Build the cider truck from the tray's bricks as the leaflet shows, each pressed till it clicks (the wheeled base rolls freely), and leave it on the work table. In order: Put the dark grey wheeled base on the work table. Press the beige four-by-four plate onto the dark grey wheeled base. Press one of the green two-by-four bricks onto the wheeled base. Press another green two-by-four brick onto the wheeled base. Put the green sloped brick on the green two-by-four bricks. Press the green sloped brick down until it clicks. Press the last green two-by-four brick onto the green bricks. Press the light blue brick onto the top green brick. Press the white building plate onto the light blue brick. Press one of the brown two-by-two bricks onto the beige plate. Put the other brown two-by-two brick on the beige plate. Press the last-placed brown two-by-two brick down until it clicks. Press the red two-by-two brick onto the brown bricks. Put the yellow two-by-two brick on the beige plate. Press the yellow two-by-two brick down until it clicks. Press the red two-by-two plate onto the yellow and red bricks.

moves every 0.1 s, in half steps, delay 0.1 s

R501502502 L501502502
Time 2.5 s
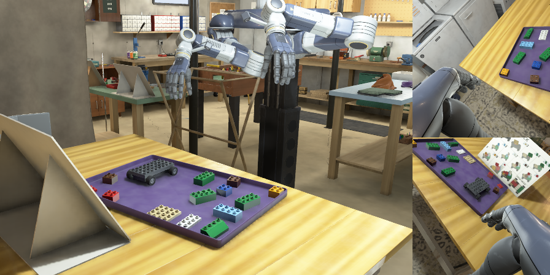C515 R480564631511599490468494405096t515488623i521606624m504606625r487607622l472604602e550540673 L551539567485599496472499596096t515512623i521394624m504394625r487393622l472396602e628507596

hold
Ri501500500r500489501l500498501
Ri502500500m501500500r500458494l502476507
Rm502500500r502437467l506446496
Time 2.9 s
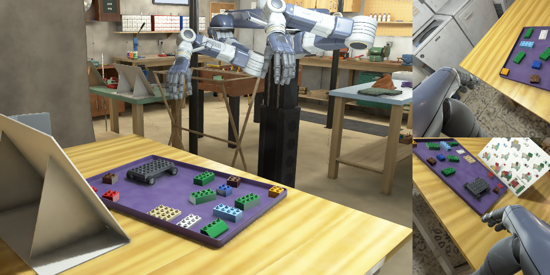C515 R480564631511599490468494405096t515488623i522605624m504606625r487590622l472598605e550540673 L551539568484599496472499596096t515512623i521394624m504394625r487393622l472396602e628507597

Rm502500500r503449447l507439468
Ri501500500r502476456l505461455 L499500503
Rl501489465
Rr500500496l500501483
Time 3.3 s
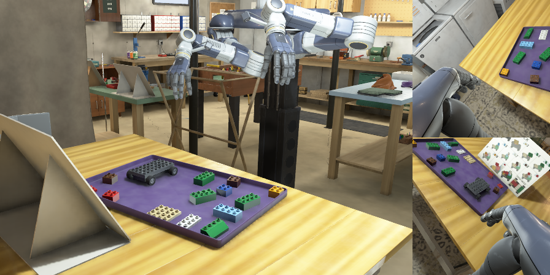C515 R480564631511599490468494405096t515488623i524605624m506606625r490539571l478538566e550540673 L551539567484599496472499596096t515512623i521394624m504394625r487393622l472396602e627507596

Rr500500498
R499496503r500501496l501500497 L501496502
R499482503e499476496 L501482502e500476500
R501466502r500500498e499460498 L501468502e500460500
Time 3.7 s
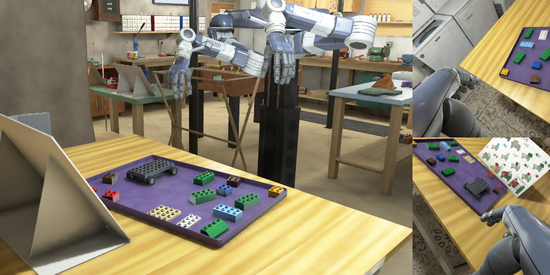C515 R480562631511599491468495405096t515488623i524605624m506606625r490540567l479539560e550539672 L551537567485599496472499596096t515512623i521394624m504394625r487393622l472396602e627506596

R501462504r500500499e500454500 L501462504e500454500
R501470504e500460500 L499468504e500460500
R501482502e499474498 L499482504e498474501
hold
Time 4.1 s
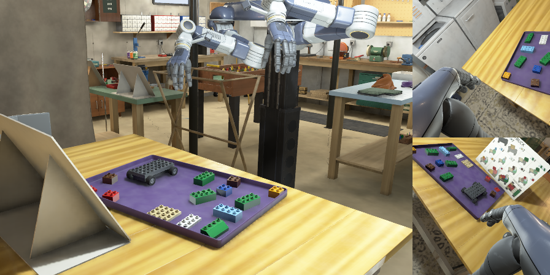C515 R480555631511599490468494405096t515488623i524605624m506606625r490540566l479539560e550531673 L551530568484599496472499596096t515512623i521394624m504394625r487393622l472396602e627498596

hold
L500500500
hold
hold
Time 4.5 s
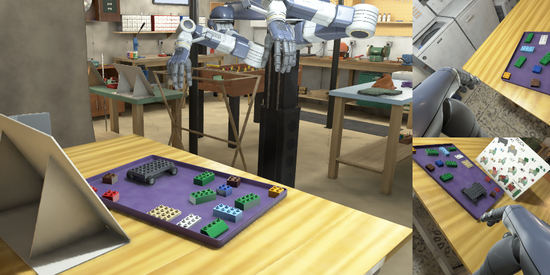C515 R480555630511599491468494405096t515488623i524605624m506606625r490540566l479539560e550531673 L551530567485599496472499596096t515512623i521394624m504394625r487393622l472396602e627498596

Le496508495
Le489528487
Le484540482
hold
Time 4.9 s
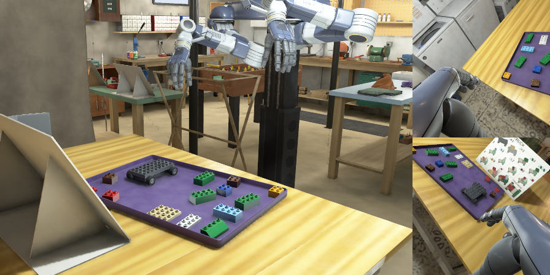C515 R480554631511599490468494405096t515488623i524605624m506606625r490540566l479539560e550531673 L551530568484599496472499596096t515512623i521394624m504394625r487393622l472396602e626504594

R499502503
hold
hold
hold
B500501500
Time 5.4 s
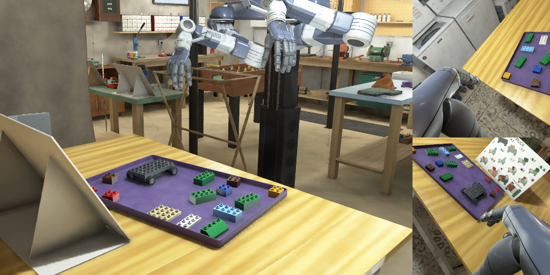C515 R480555631511599490468494405096t515488623i524605624m506606625r490540566l479539560e550531673 L551530567485599496472499596096t515512623i521394624m504394625r487393622l472396602e625505594

B502504500
B505510499
B509516498
B512522498
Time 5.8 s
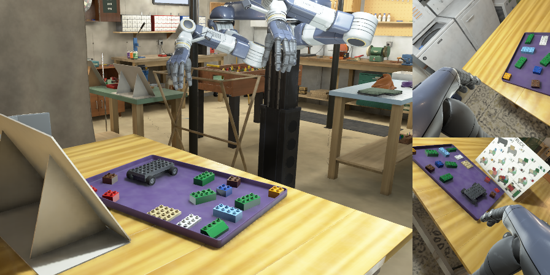C515 R480554628511599490468494405096t515488623i524605624m506606625r490540566l479539560e551531668 L551530565485599496472500596096t515512623i521394624m504394625r487393622l472396602e626505589

B514527497
B516532496
B518537496
B520542496
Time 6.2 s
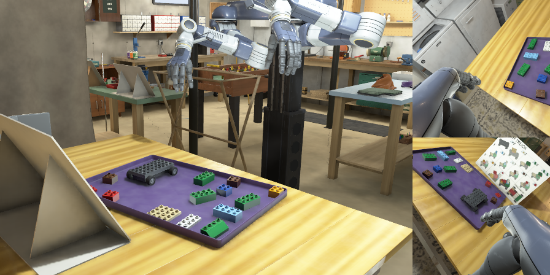C515 R482555614511599490467494406096t515488623i524605624m506606625r490540566l479539560e554531653 L552530550485599496473499596096t515512623i521394624m504394625r487393622l472396602e628505573

B522546495
B525549495
B527551495
B528554494
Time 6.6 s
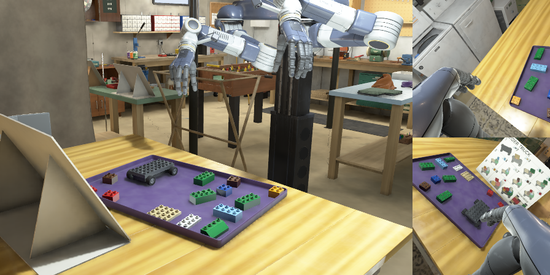C515 R486554593511599490466494406096t515488623i524605624m506606625r490540566l479539560e558531630 L556530528484599497475499597096t515512623i521394624m504394625r487393622l472396602e631505549

B529556494
B529558494
B530558494
B530558494
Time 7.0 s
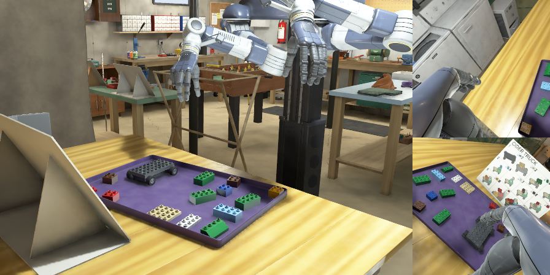C515 R490555566511599490464494407096t515488623i524605624m506606625r490540566l479539560e562531602 L557530500484599497476499597096t515512623i521394624m504394625r487393622l472396602e634505520

B529558495
R499502504 B529557495
B528555494
B527552494
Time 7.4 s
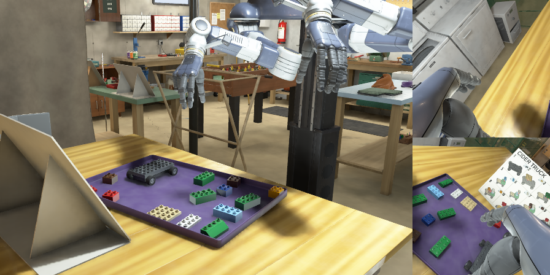C515 R493555539511599490463494407096t515488623i524605624m506606625r490540566l479539560e566531574 L560530472484599497478499598096t515512623i521394624m504394625r487393622l472396602e636505491

B526549495
B524546496
B521543496
B519538496
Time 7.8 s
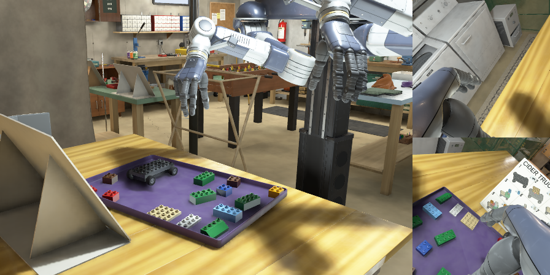C515 R495555517510599490461495408096t515488623i524605624m506606625r490540566l479539560e569531551 L561530448484599498480499598096t515512623i521394624m504394625r487393622l472396602e638505467

B517533496
B515528497
B512523498
B509518498
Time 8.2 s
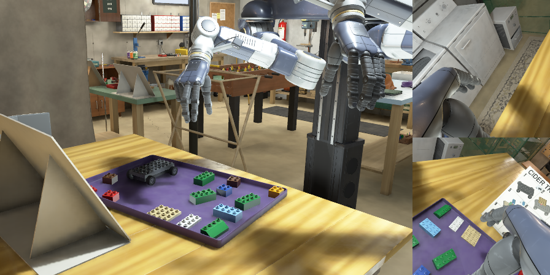C515 R497555502510599490460495408096t515488623i524605624m506606625r490540566l479539560e571531537 L562530433484599498481499598096t515512623i521394624m504394625r487393622l472396602e638505452

B506512499
B503506500
hold
hold
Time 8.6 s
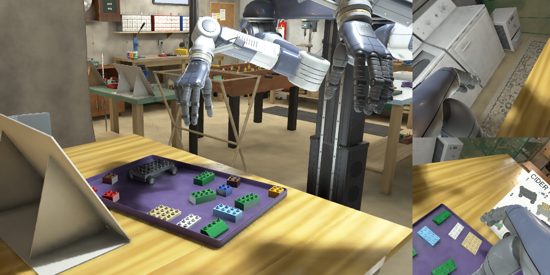C515 R497555497510599490460495408096t515488623i524605624m506606625r490540566l479539560e571531533 L562530428484599498481499598096t515512623i521394624m504394625r487393622l472396602e639505448

hold
hold
hold
hold
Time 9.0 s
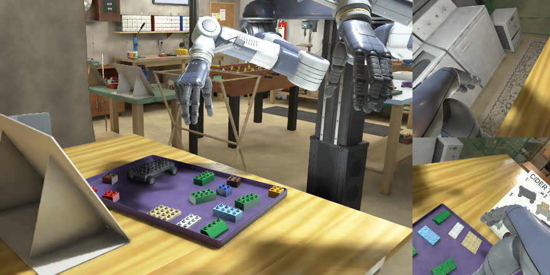C515 R497554498510599489460494408096t515488623i524605624m506606625r490540566l479539560e571531534 L562530429484599498481499598096t515512623i521394624m504394625r487393622l472396602e639505448

R497500505500502500500
R488494510498506501500e486502496
R475488514498512501500e479510494
R463482516498520501500e473516494
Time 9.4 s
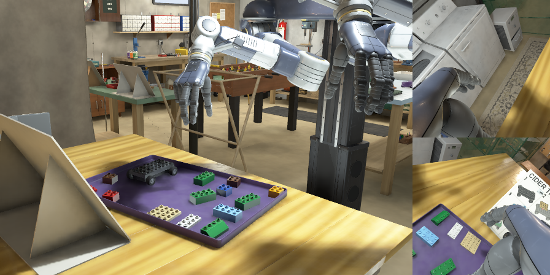C515 R495553498510599489457494410096t515488623i524605624m506606625r490540566l479539560e569533533 L562530428484599498481499598096t515512623i521394624m504394625r487393622l472396602e639505448

R453478517496526501500e460518494
R448472521497530503500e455526496
R443470526497534503500e447534498
R441468531494538502500e437536501
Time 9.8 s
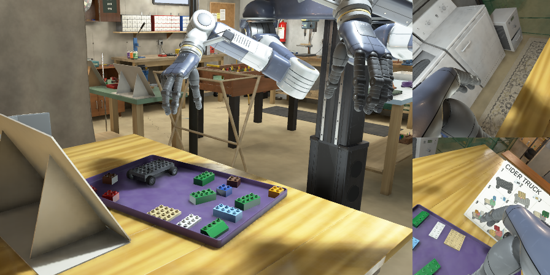C515 R484548502505599485440492421096t515488623i524605624m506606625r490540566l479539560e559540533 L562530428484599498481499598096t515512623i521394624m504394625r487393622l472396602e639505448

R438466536492540502500e430538505
R439468538493542504500e426544513
R443472539491544505500e423546520
R449478537490546503500e421546527
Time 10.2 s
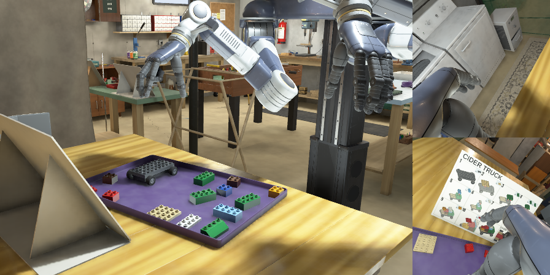C515 R470540509497598480418486444096t515488623i524605624m506606625r490540566l479539560e544550536 L562530429484599498481499598096t515512623i521394624m504394625r487393622l472396602e639505449

R455486537490546501500e421544536 L501500504
R461496536490544501500e424544545
R467508536490544501500e428544552
R472520536492544501500e435542559
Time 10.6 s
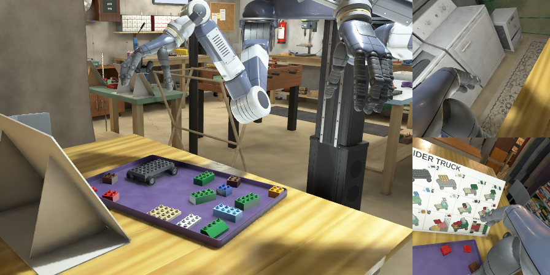C515 R460537516488596476405482476096t515488623i524605624m506606625r490540566l479539560e528562547 L562530429484599498481499598096t515512623i521394624m504394625r487393622l472396602e639505449

R477532534491542499500e442538562
R483544533491540497500e452536566
R488554533490538495500e459534568
R494560533490536495500e467530569
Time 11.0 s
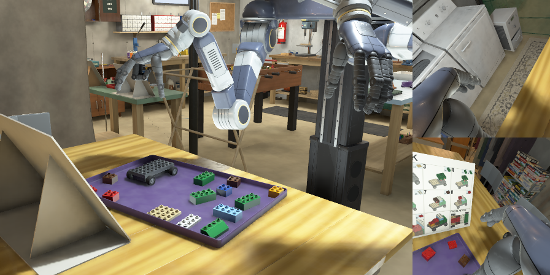C515 R455545523481595474402483509096t515488623i524605624m506606625r490540566l479539560e518571563 L562530429484599498481499598096t515512623i521394624m504394625r487393622l472396602e639505449

R498564534492536494500e477526566
R502568533492534494500e485522559
R508570533493530492500e492520555
R512566532493528492500e495516550
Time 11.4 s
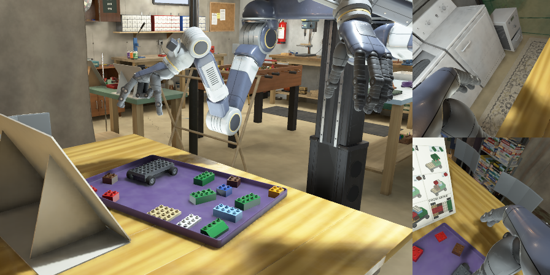C515 R455559530478594474407488535096t515488623i524605624m506606625r490540566l479539560e516578578 L562530429484599498481499598096t515512623i521394624m504394625r487393622l472396602e639505449

R514560529494526494500e499512542
R515556527494522494500e501510535
R516548524494520494500e501508529
R516540522496516495500e501504523
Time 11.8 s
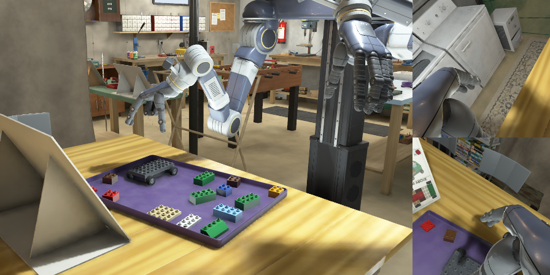C515 R458572536478594473415495552096t515488623i524605624m506606625r490540566l479539560e517581587 L562530429484599498481499598096t515512623i521394624m504394625r487393622l472396602e639505449

R512532517499512496500e500502515
R508522512497510497500e498500507
R505512509e495498504
hold
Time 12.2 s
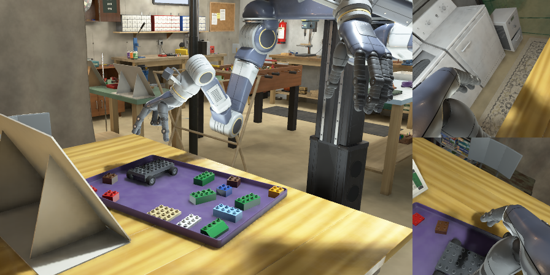C515 R461578538478594473420499560096t515488623i524605624m506606625r490540566l479539560e519582591 L562530429484599498481499598096t515512623i521394624m504394625r487393622l472396602e639505449

R501502502
R501502502
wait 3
R502502506
R502504506
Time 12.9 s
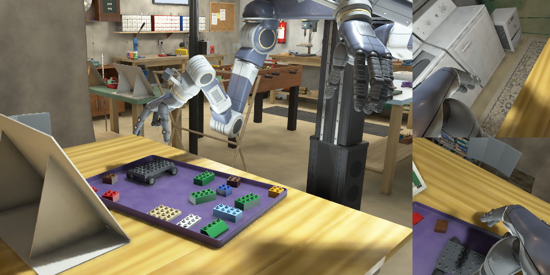C515 R461578539479594473420499560096t515488623i524605624m506606625r490540566l479539560e519582591 L562530429484599498481499598096t515512623i521394624m504394625r487393622l472396602e639505449

hold
R499502504
hold
hold
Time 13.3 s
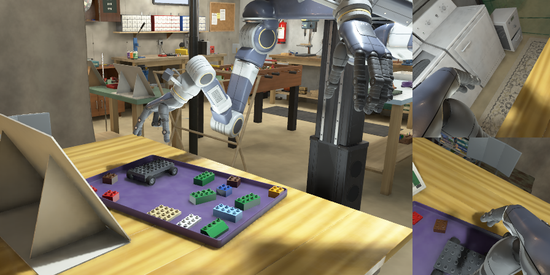C515 R461578539479594473420499560096t515488623i524605624m506606625r490540566l479539560e519582591 L562530429484599498481499598096t515512623i521394624m504394625r487393622l472396602e639505449

R501524504t500508501i500492501m500492500
R503546503t500511501m500489500
R503556503t500508501i500493501m500495500
R501556504t500504500i500497500m500496500
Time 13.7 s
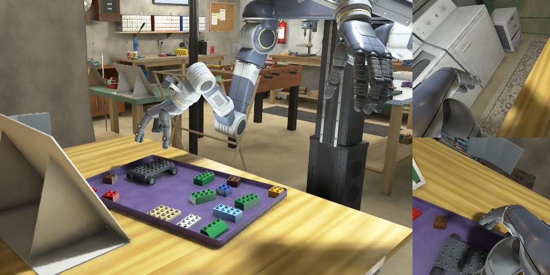C515 R461586539479594473420499560085t515497624i524597625m506597625r490540566l479539560e524584594 L562530429484599498481499598096t515512623i521394624m504394625r487393622l472396602e639505449

R501550504t500505501i500497500l500500499
R501540502t500501500i500499500l500500499
R499522503l501500500
R499508504l500500501
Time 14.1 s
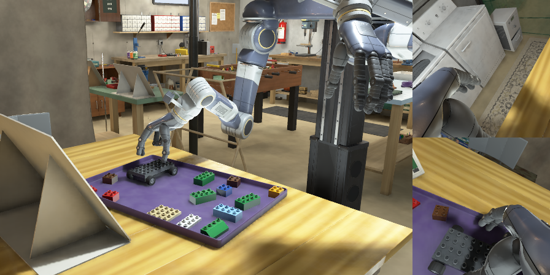C515 R461594539479594473420499560081t515500625i524595626m506596625r490540566l479539559e529585597 L562530429484599498481499598096t515512623i521394624m504394625r487393622l472396602e639505449

hold
Rt500499500
R501502502
R499514503
R498526501
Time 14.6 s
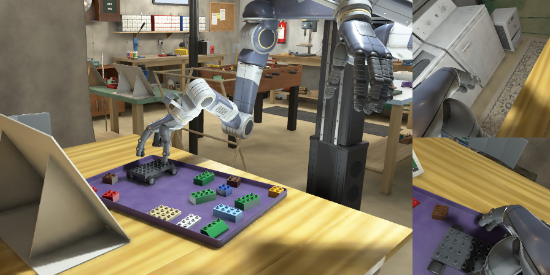C515 R461595539479594473420499560082t515498624i524596626m506596625r490540566l478539560e529586597 L562530429484599498481499598096t515512623i521394624m504394625r487393622l472396602e639505449

R499532503
R501530502
R501526504
R501522504500500500500
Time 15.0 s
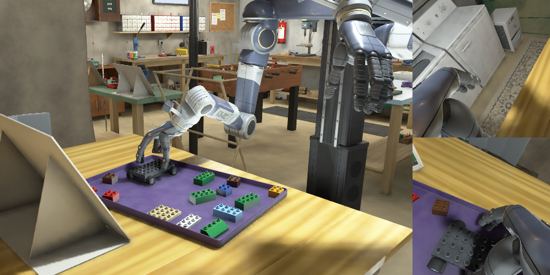C515 R460601539479594473420499560083t515498624i524596626m506596625r490540566l478539560e532586598 L562530429484599498481499598096t515512623i521394624m504394625r487393622l472396602e639505449

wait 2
R501502502
hold
Rt500504500i500497500m500496500
Rt500505500i500496500m500495500
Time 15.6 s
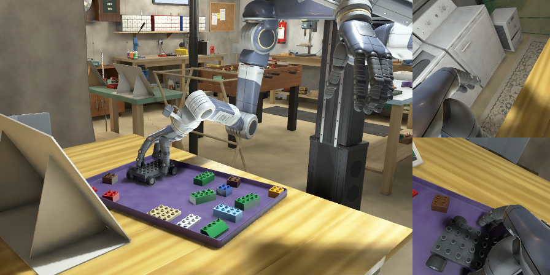C515 R461603539479594473420499560082t515498624i524596626m506596625r490540566l478539560e532586598 L562530429484599498481499598096t515512623i521394624m504394625r487393622l472396602e639505449

Rt500505500i500496500m500495500
Rt500504500i500496500m500495500
Rt500504500i500496500m500495500
Rt500504500i500496500m500495500
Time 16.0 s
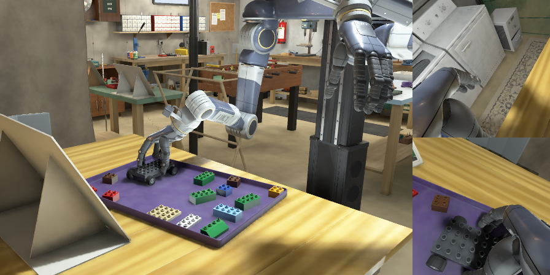C515 R461603539479594473420499560070t515504624i524590626m506589625r490540566l478539560e532586598 L562530429484599498481499598096t515512623i521394624m504394625r487393622l472396602e639505449

Rt500504500i500496500m500495500
Rt500504500i500496500m500495500
Rt500499500i500496500m500495500
Rt500499500i500496500m501500500
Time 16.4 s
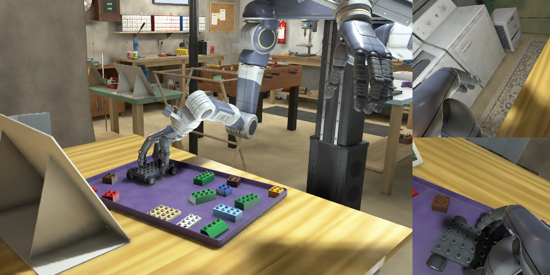C515 R461603539479594473420499560062t515507624i524585626m506584625r490540566l478539560e532586598 L562530429484599498481499598096t515512623i521394624m504394625r487393622l472396602e639505449

Ri500496500
Ri500495500m500501500
Rt500505500i500498500m500497500l501500499
Rt501516499i500494499m499492498r500501498l501500498
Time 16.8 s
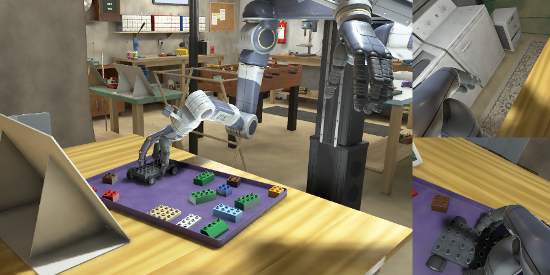C515 R460603539479594473420499560062t515506624i524582626m506584625r490540566l478539560e532586598 L562530429484599498481499598096t515512623i521394624m504394625r487393622l472396602e639505449

Rt501526498i499490499m500488498r500500497l501500497
Rt502528497i499488499m500488498r500500497
R499498503t501528496i499486498m500486497r500500497l501500497
R499486503500496500500i499485498r500500497
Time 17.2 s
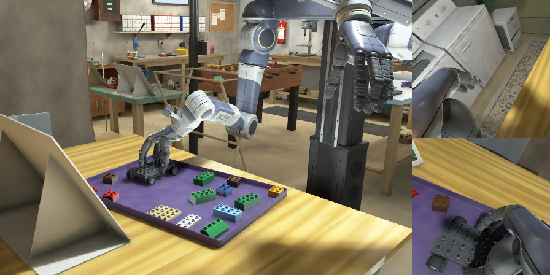C515 R461603539479594473420499560058t515509625i524582625m507582625r490540563l479539557e532586598 L562530429484599498481499598096t515512623i521394624m504394625r487393622l472396602e639505449

R501472502500490500500r500500497l500500498
R508460499500486500500t502527496r500500497l500500498
R518456492500482500500
R535466478500476500500r500501497l500501498
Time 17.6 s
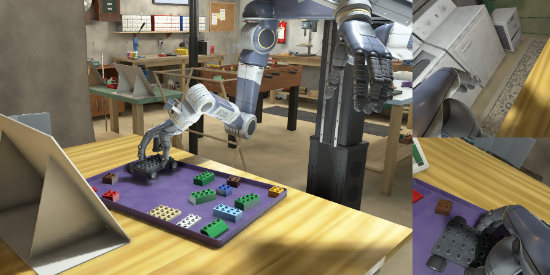C515 R462596538481594472415499553058t515509625i524581625m507582625r490540560l479539554e531586598 L562530429484599498481499598096t515512623i521394624m504394625r487393622l472396602e639505449

R552482467500474500500
R570492457500474500500
R582498449500470500500r500501499l500501498
R587500445500468500500
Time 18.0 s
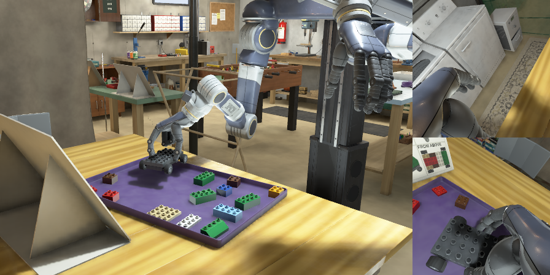C515 R475592529487594469406498535058t515509625i524581625m507582625r490541557l478540553e533586598 L562530429484599498481499598096t515512623i521394624m504394625r487393622l472396602e639505449

R587502443499470498500
R585502444497470499500r499501499l500501500
R585500445498468501500
R585500445500468500500e476494476
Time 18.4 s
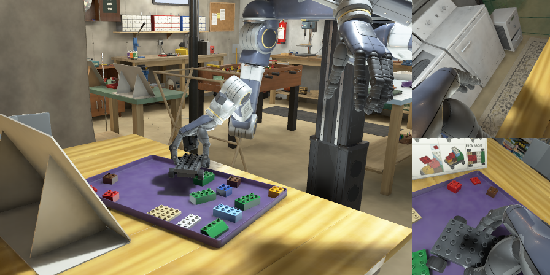C515 R494592516495594466401499512058t515509625i524581625m507582625r490542556l478541551e533586596 L562530429484599498481499598096t515512623i521394624m504394625r487393622l472396602e639505448

R585500444499470498500e469492468
R585500445499470498500e473490462
R587500445500468500500e476490457
R585500444500468500500e476486451
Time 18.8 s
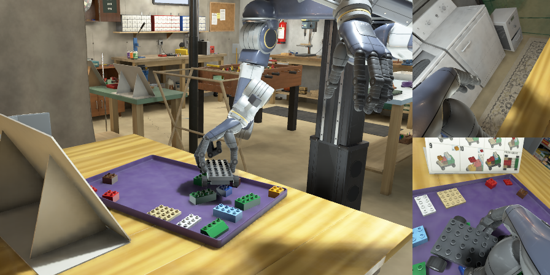C515 R514591503503594467401499488058t515509625i524581625m507582625r489542556l478542551e528585589 L562530429484599498481499598096t515512623i521394624m504394625r487393622l472396602e639505448

R585500444499468498500e479484446
R585500444497470499500e482482443
R587500443497470499500
R587500443500468500500t503527496r500501499
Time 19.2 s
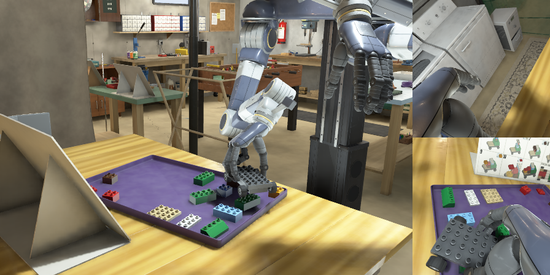C515 R533591489511594468406499465058t515509625i524581625m507582625r489542556l478542551e525581578 L562530429484599498481499598096t515512623i521394624m504394625r487393622l472396602e639505448

R585500444500468500500
R585498444499468498500
R584500446499470498500
R575508451497474499500
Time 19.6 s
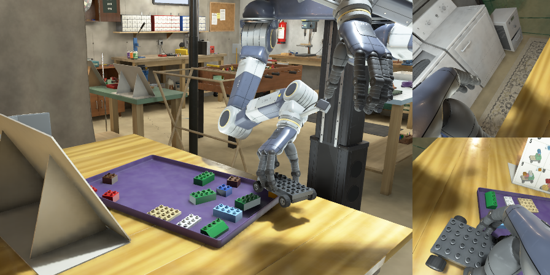C515 R552591476518594472418499443058t516509625i524581625m507582625r490543556l478542551e526575565 L562530429484599498481499598096t515512623i521394624m504394625r487393622l472396602e639505448

R563518459497478499500
R544534473498484501500e505486477
R525546486500490500500
R511546494499494498500
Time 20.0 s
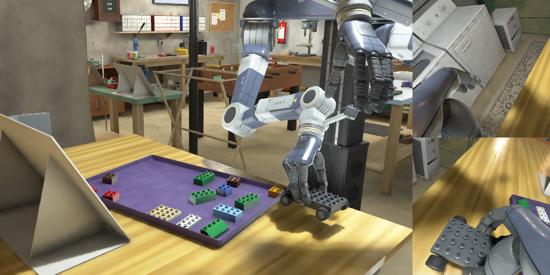C515 R565596468522594475427499432058t516509625i524581625m507582625r490543556l478542551e528573560 L562530429484599498481499598096t515512623i521394624m504394625r487393622l472396602e639505448

R504538499
R499526503
R499514504
R499506504
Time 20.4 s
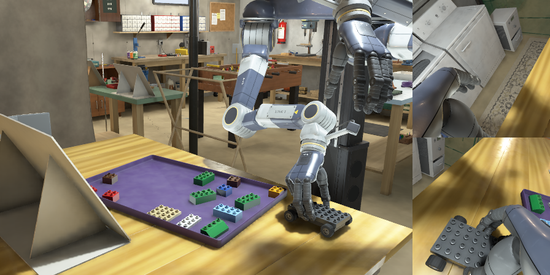C515 R566604467523594475428499431058t516509625i524581625m507582625r490543556l478542551e528574562 L562530429484599498481499598096t515512623i521394624m504394625r487393622l472396602e639505448

R501504502
R501502502
hold
hold
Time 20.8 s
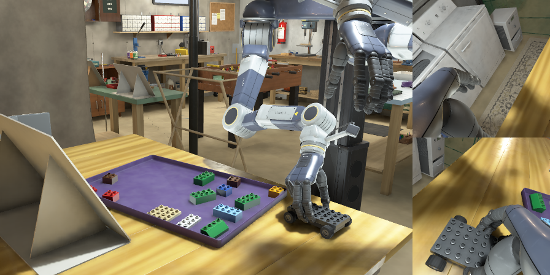C515 R566604467523594475428499431058t516509625i524581625m507581625r490543556l478542551e528574562 L562530429484599498481499598096t515512623i521394624m504394625r487393622l472396602e639505448

hold
Rt500514499i499493500m500493499
Rt500499500i500499500m500499500
Rt500499500i500502500m500501500
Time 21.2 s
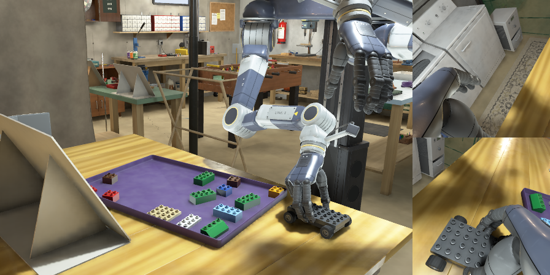C515 R566604467523594475428499431059t516507624i524582625m507582625r490543556l478542551e528574562 L562530429484599498481499598096t515512623i521394624m504394625r487393622l472396602e639505448

Rt500498500i500503500m500503500
R501500504t500497500i500504500m500504500
Rt500493500i500508500m500509500r500499502l500499501
Rt500494500i500508500m500508500r501497503l501498505
Rt499498500r500498506l500499503
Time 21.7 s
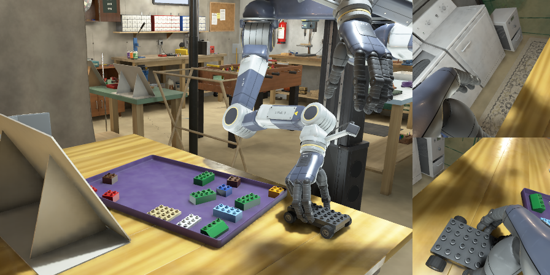C515 R566604467523594475428499431072t516501625i524589626m507589625r490542557l478541552e528574562 L562530429484599498481499598096t515512623i521394624m504394625r487393622l472396602e639505448

Rr500499504l501499505
Rl501499504
R501500502r500500502
Rr500500502l500499502
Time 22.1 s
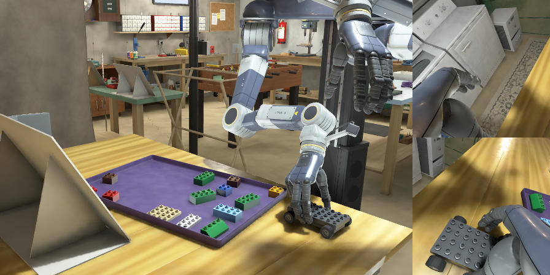C515 R566604467523594475428499431076t515501625i524592625m507592625r490540562l479539558e528574562 L562530429484599498481499598096t515512623i521394624m504394625r487393622l472396602e639505448

R501492502r500500502l500500502
R501478502r500500502
R497468503r500500502
R493466504r500500502
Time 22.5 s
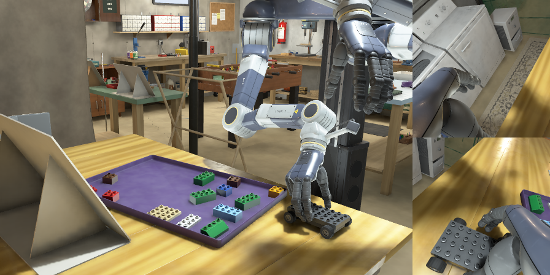C515 R566600467523594475428499431076t515501625i524592625m507592625r490540564l478539560e528574561 L562530429484599498481499598096t515512623i521394624m504394625r487393622l472396602e639505448

R480470504
R466478505
R454484506
R448486508
